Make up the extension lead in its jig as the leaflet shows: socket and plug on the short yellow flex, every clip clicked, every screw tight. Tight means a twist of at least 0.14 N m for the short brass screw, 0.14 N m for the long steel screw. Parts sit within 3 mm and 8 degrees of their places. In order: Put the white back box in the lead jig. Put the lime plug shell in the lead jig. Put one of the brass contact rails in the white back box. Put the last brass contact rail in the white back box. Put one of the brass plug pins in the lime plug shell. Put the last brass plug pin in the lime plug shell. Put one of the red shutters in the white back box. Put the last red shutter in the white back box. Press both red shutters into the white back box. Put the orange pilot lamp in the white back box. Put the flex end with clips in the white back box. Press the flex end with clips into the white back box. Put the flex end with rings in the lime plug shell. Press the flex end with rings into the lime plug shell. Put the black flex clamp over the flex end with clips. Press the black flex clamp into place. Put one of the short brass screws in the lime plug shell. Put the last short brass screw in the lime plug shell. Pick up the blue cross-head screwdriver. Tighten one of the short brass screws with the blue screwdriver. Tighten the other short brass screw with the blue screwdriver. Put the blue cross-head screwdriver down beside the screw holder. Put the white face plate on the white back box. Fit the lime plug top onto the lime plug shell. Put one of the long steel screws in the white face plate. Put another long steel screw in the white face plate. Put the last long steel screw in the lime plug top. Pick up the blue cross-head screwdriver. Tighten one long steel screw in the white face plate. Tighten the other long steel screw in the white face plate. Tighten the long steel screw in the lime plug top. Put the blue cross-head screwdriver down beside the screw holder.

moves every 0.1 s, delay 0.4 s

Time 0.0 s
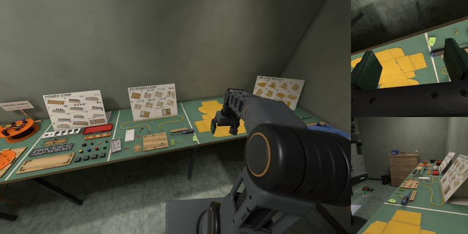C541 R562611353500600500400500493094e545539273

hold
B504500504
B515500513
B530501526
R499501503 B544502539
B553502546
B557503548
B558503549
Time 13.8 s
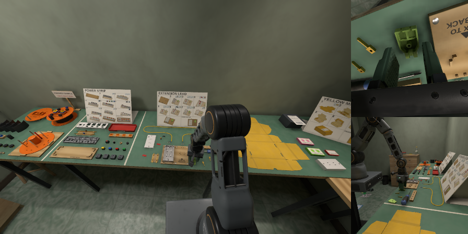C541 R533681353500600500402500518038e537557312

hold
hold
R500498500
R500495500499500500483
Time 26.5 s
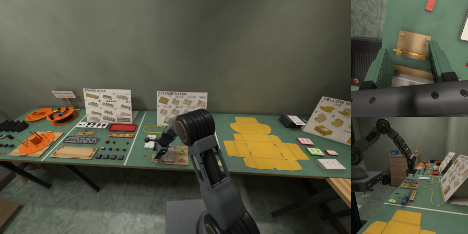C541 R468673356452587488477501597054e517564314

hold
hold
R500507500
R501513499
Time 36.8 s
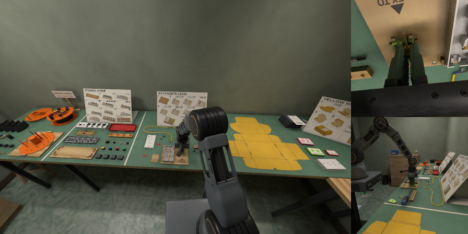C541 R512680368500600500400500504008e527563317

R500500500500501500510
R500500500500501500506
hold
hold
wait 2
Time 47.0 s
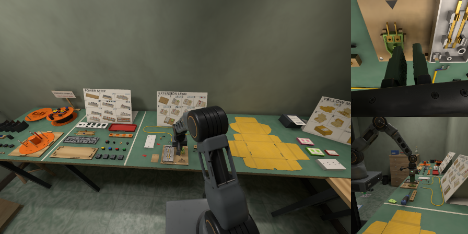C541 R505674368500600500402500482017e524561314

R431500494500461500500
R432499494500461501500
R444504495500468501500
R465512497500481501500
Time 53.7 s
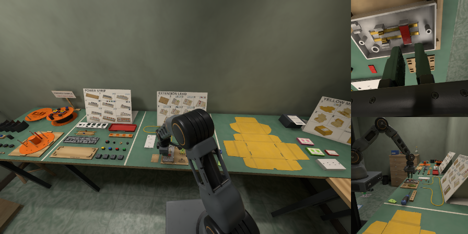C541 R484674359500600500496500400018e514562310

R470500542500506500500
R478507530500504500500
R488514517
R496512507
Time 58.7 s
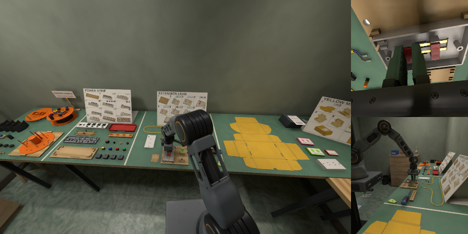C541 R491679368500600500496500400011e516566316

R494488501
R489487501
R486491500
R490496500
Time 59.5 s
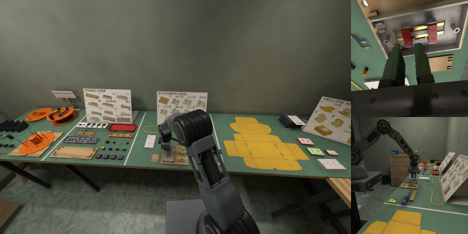C541 R486674368500600500496500400018e515565314

R506504495
R512507491
R513507490
R511507491
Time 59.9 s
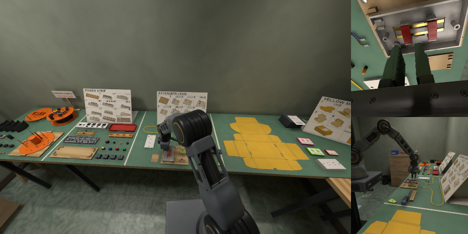C541 R486674368500600500496500400018e515565314

R507507494
R503506497
hold
R500502500
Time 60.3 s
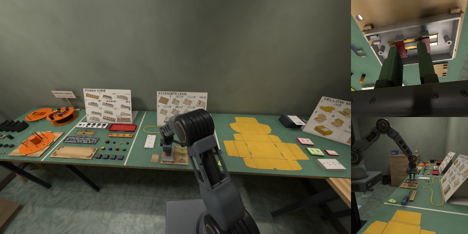C541 R490677364500600500496500400025e516564313

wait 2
R500506500
R500510500
R500514500
R500517500
R500517500
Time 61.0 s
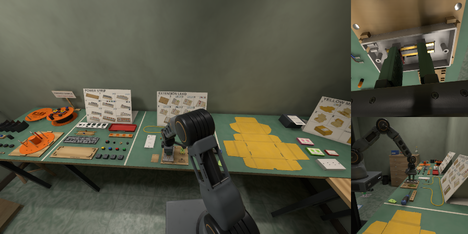C541 R491678363500600500496500400025e516564314

R500515500499500499500
R500509500
R500503500
R500501500
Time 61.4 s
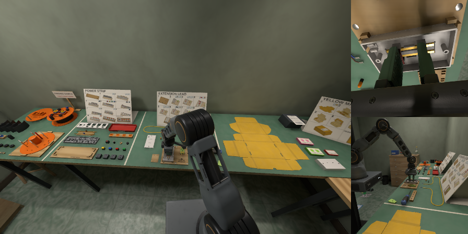C541 R491679364499600501496501400025e516564315

hold
hold
R497491505500500500495
R492482513
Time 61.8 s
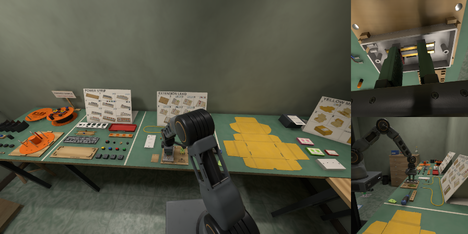C541 R491678363500600500496500400025e516564314

R480485531
R470495548
R465501556
R466502554
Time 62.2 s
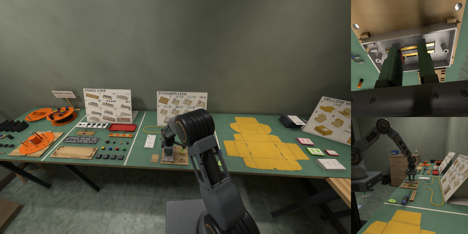C541 R491677364500600500496500400025e516564313

R470501547
R476501538
R486501521
R495501507
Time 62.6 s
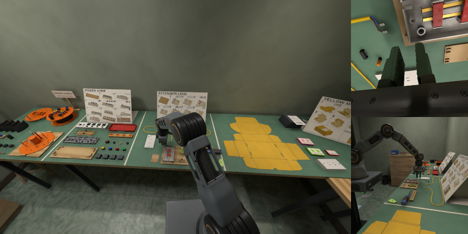C541 R477673384500600500496500400020e510580323

hold
hold
hold
hold
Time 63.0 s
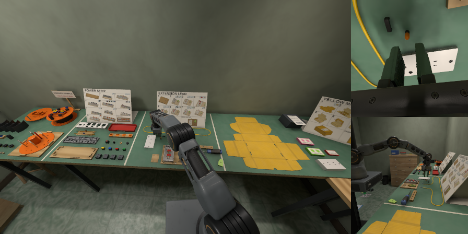C541 R469674397500600500496500400020e507594328

R501500501
hold
R501500500
hold
hold
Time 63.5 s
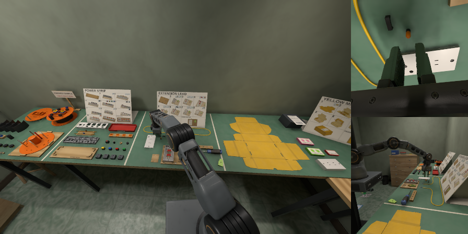C541 R469674397500600500496500400020e507594328

R500509500
R500517500
R500519500
R500516500
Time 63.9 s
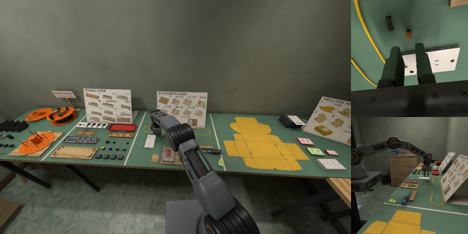C541 R469674397500600500496500400020e507593328

R500509500
hold
hold
R500500500500501500480
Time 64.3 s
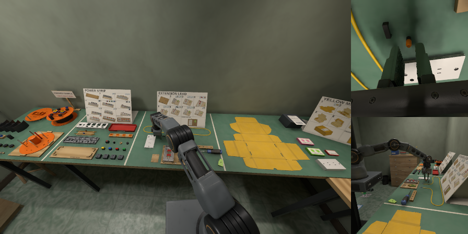C541 R469681397500600500496500400020e506598329

hold
hold
hold
hold
hold
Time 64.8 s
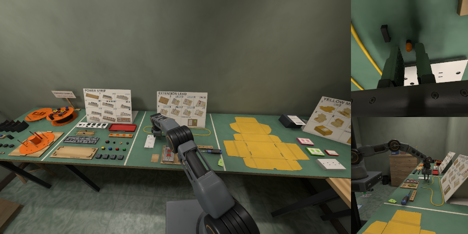C541 R469682397500600500495500400020e506598329

hold
hold
hold
hold
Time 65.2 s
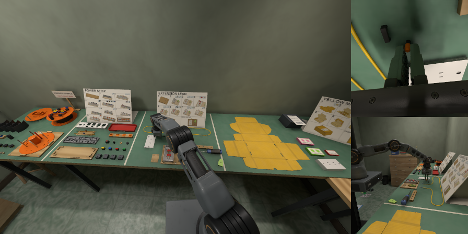C541 R469682397500600500495500400007e506598329

hold
R499500499
hold
R500500500
hold
R500498500
R500487500
R501476499500501500500
R505474494500510500500
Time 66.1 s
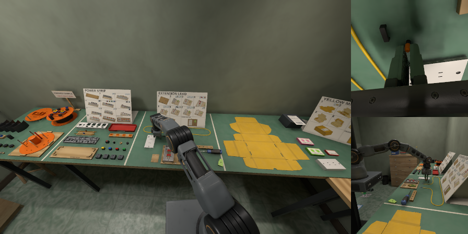C541 R469682397500600500495500400007e506598329

R510478488499521500500
R513486485500532500500
R514494483500540500500
R515499482500543500500
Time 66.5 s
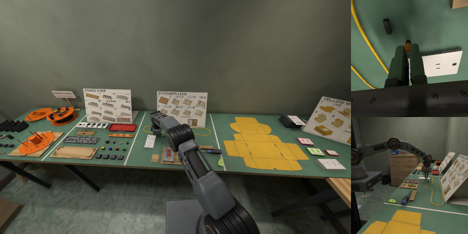C541 R470674396500600500489500401007e507592327

R515500481499544500500
R516500480499544500500
R516500480500543499500
R515500481500543499500
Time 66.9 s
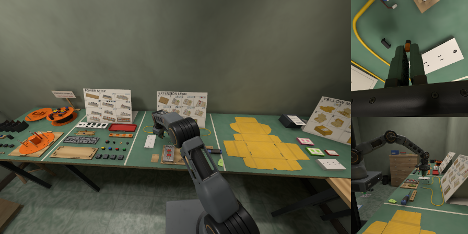C541 R476670389500600500439500421007e511580323

R513501483500540500500
R510506488500529500500
R507511492500517500500
R503509496
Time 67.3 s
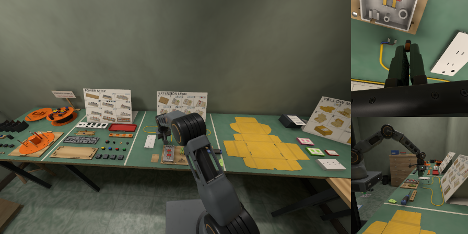C541 R482670382500600500406500466007e513573320

R501503499500502500500
hold
hold
R500505500
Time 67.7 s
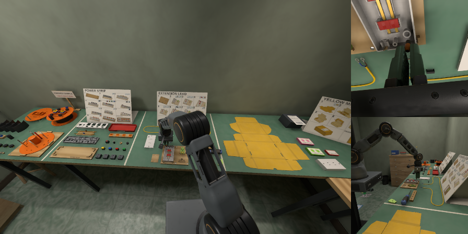C541 R486674377500600500400500503007e515569318

R500509500
R500509500
R500506500
hold
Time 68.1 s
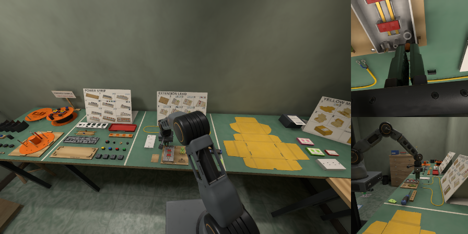C541 R486674377500600500400500504007e515570318

R500502500
hold
hold
R501501499
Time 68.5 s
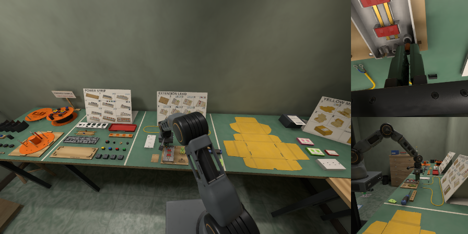C541 R485677377500600500400500504007e514571319

R501500499
R501499499
hold
R500501500
R500502500
hold
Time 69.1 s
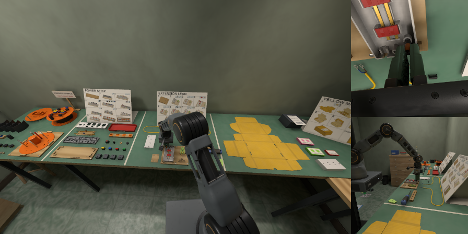C541 R486677377500600500400500504007e514571319

hold
R500500501
hold
R499499501
hold
R500501500
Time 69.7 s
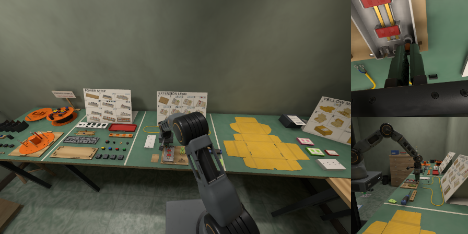C541 R486677377500600500400500504007e514571319

R500502500
R500502500
hold
hold
R501501499
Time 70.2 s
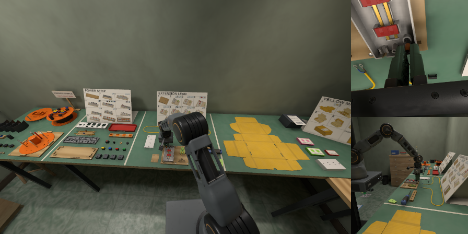C541 R485677377500600500400500504007e514571319

R501500498
R501499498
hold
R500501500
R500502500
hold
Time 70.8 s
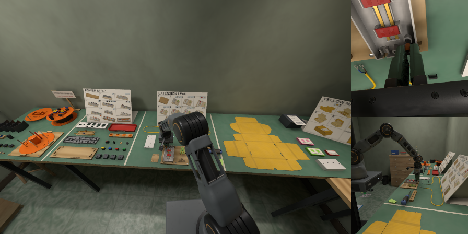C541 R486677376500600500400500504007e514571319

hold
R500502501
R500504502
hold
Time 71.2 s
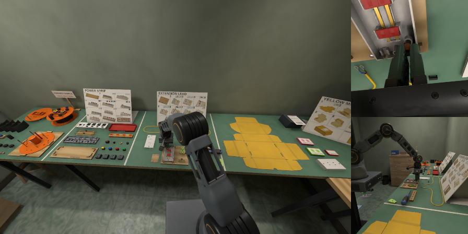C541 R486677376500600500400500504007e514571319

R500501501500500500500
hold
hold
R500500501500500500510
R500500501500500500508
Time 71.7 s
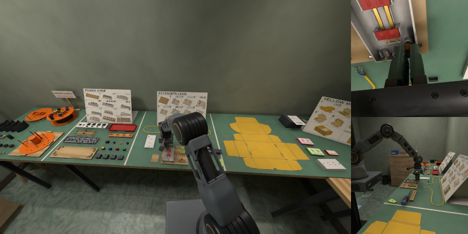C541 R486678377500600500400500504007e514572320

hold
hold
hold
hold
R500495502
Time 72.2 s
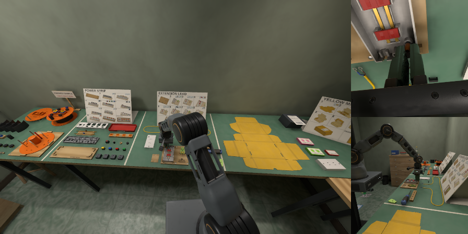C541 R486678377500600499400500504009e514572320

R500485505
R501483506
hold
R500499501
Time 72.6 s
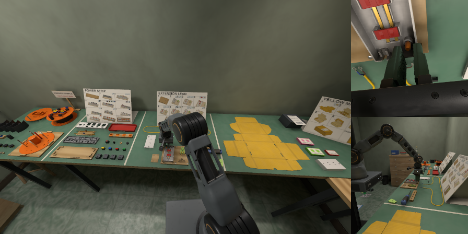C541 R486678377500600500400500504015e514572320

R499500500
hold
R502500505500500500503
R507500515
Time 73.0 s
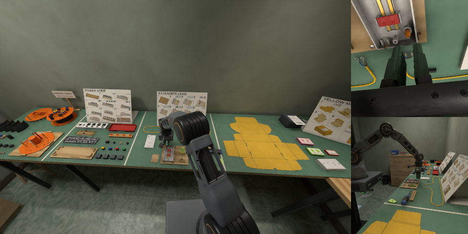C541 R486673379500600500400500504015e515570319

R514500526
R518500536
R517505533500501500500
R511512522
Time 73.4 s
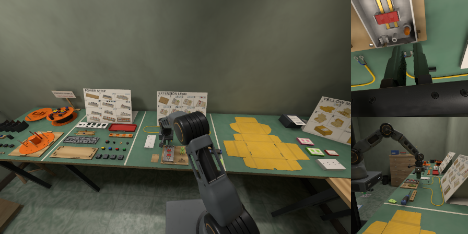C541 R487673382500600500400500504015e516572320

R505513511
R502507504
hold
hold
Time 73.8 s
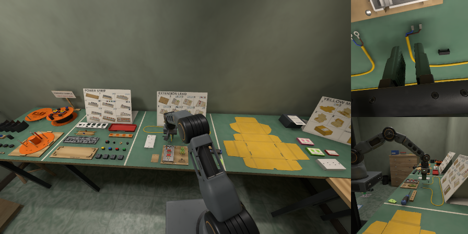C541 R493675394500600499400500505018e518578326

hold
R500507510
R500515518
R501520516
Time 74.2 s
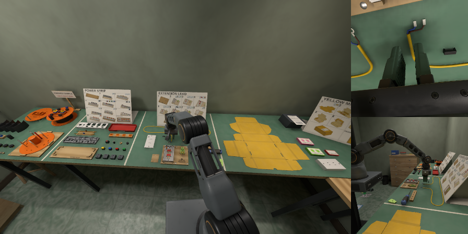C541 R494677395500600500400500505018e519582328

R500518509
R500510504501499500500
hold
hold
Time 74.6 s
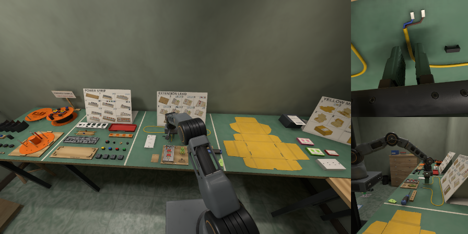C541 R494683400500600499400500505018e518590331

R500500500500500500482
hold
hold
hold
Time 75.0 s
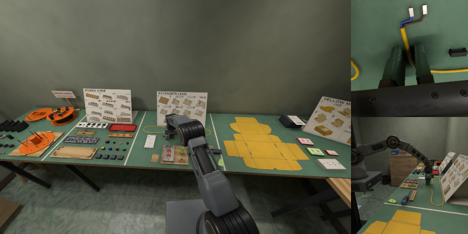C541 R494685402500600500400500504018e518593332

hold
hold
hold
hold
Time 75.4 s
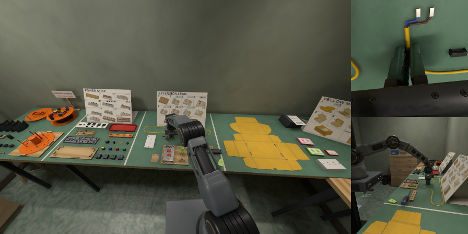C541 R494685402500600500400500504005e518593332

R501490497
R501480492
R502480478
R504487464
R504491462
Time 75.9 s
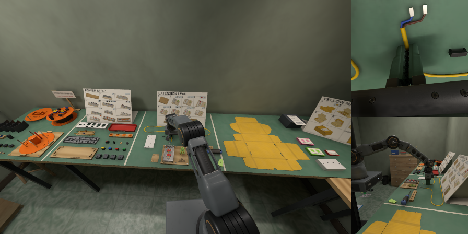C541 R494684401500600500400500504005e518591332

R503494470
R502498484
hold
hold
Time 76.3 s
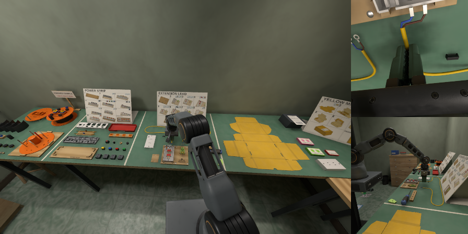C541 R495677389500600501400500504005e519576325

hold
R500506501
R501511501
R501511500500501500500
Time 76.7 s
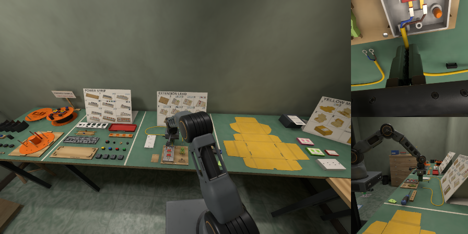C541 R496677385500600500400500504005e519573323

R500507500
R500504500
hold
hold
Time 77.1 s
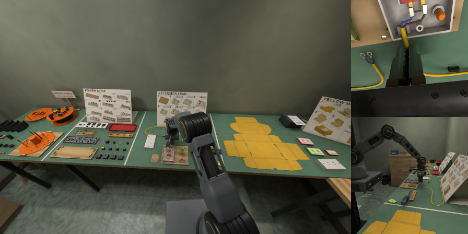C541 R496680385500600500400500504005e519575324

hold
hold
R500500500500500500510
hold
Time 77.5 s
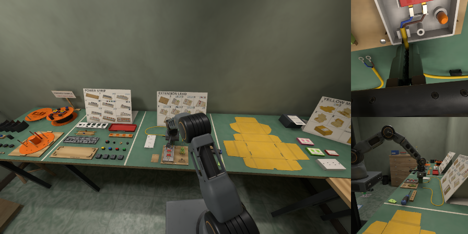C541 R496681385500600500400500505005e519576325

hold
hold
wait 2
R500494499
R500483498499499499500
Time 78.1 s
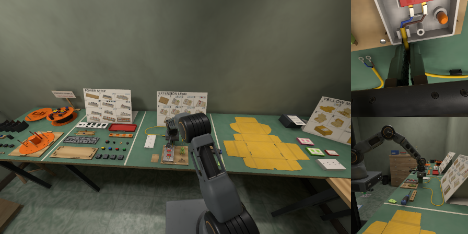C541 R496681385500600500400500505015e519576325

R500481494496498495500
R502490489490497487500
R503498486487497481500
R503500484486496479500
